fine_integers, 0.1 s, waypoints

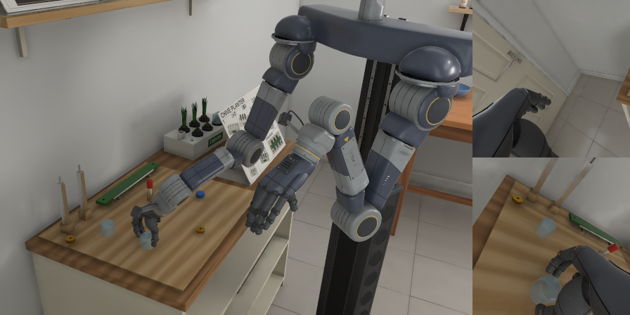R 528 -272 37, 1 0 -100, 16 -99 0, 50, tips 15 14 124, 24 79 125, 7 79 125, -10 40 66, -21 39 59. L 428 146 325, 0 0 -100, -100 0 0, 96, tips 15 12 123, 21 -106 124, 4 -106 125, -13 -107 122, -28 -104 102. Base. Camera 959 704 835, -54 -71 -45, -81 58 5
52773,-27235,3721,31304,2524,79,4967,1549,1443,12449,2398,7875,12501,661,7944,12550,-950,4004,6564,-2130,3941,5943,42835,14571,32454,22205,-22205,-28,9600,1503,1198,12309,2112,-10566,12424,401,-10620,12530,-1256,-10690,12154,-2816,-10436,10223,0,0,0

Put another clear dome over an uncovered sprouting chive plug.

52759,-27316,3693,31314,2410,89,4954,1554,1513,12452,2395,7816,12502,658,7949,12546,-953,3912,6452,-2133,3946,5928,42814,14490,32449,22206,-22208,-19,9600,1501,1198,12309,2112,-10566,12424,401,-10620,12530,-1257,-10690,12154,-2817,-10436,10223,-16,2,1
